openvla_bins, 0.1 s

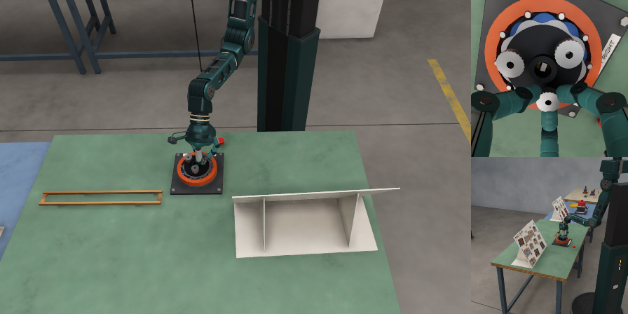R -106 -2 1282, 4 63 78, 18 -77 61, 18, tips 0 -19 152, 15 8 152, -14 8 152. Base. Camera 1859, -4 -64 -77

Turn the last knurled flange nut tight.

128 128 128 128 128 128 5 128 128 128 128 128 128 128 128 128 128 128 128
